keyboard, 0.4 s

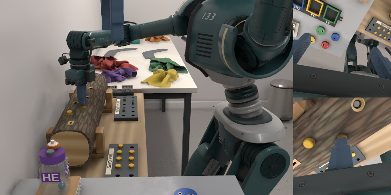R -219 401 1078, -1 100 0, 38 1 92, 0. L -64 89 627, -1 100 0, -24 0 97, 110. Base. Camera 571, 0 34 94, 100 0 0

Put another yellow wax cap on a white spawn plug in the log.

R> d38 r15 s49 z28
